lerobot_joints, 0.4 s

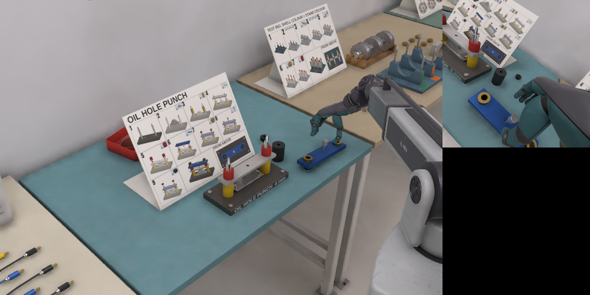R joints 50 80 160 39 -68 -63, 565 -425 912, 0 17 -99, 100 8 2, 64, tips 15 8 122, 21 87 123, 4 87 123, -13 88 120, -28 88 105. Torso joints 717. Base. Camera -89 909 1858, 52 -64 -57, -77 -64 0
{"j1.pos": 49.9, "j2.pos": 79.9, "j3.pos": 160.3, "j4.pos": 38.7, "j5.pos": -67.6, "j6.pos": -62.5, "grip.pos": 69, "thumb_x.pos": 14.7, "thumb_y.pos": 7.7, "thumb_z.pos": 122.0, "index_x.pos": 21.4, "index_y.pos": 86.7, "index_z.pos": 122.9, "middle_x.pos": 4.1, "middle_y.pos": 86.9, "middle_z.pos": 123.3, "ring_x.pos": -12.8, "ring_y.pos": 87.8, "ring_z.pos": 119.7, "little_x.pos": -28.1, "little_y.pos": 87.8, "little_z.pos": 104.7, "t1.pos": 717.5, "forward.pos": 0.0, "left.pos": 0.0, "turn_left.pos": 0.0}

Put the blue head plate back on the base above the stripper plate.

{"j1.pos": 49.9, "j2.pos": 75.6, "j3.pos": 172.2, "j4.pos": 39.9, "j5.pos": -64.3, "j6.pos": -65.5, "grip.pos": 59, "thumb_x.pos": 15.0, "thumb_y.pos": 15.2, "thumb_z.pos": 121.8, "index_x.pos": 21.1, "index_y.pos": 81.2, "index_z.pos": 122.9, "middle_x.pos": 4.1, "middle_y.pos": 84.9, "middle_z.pos": 123.3, "ring_x.pos": -12.8, "ring_y.pos": 85.4, "ring_z.pos": 119.7, "little_x.pos": -28.1, "little_y.pos": 87.1, "little_z.pos": 104.9, "t1.pos": 717.5, "forward.pos": -0.1, "left.pos": -0.2, "turn_left.pos": 0.0}
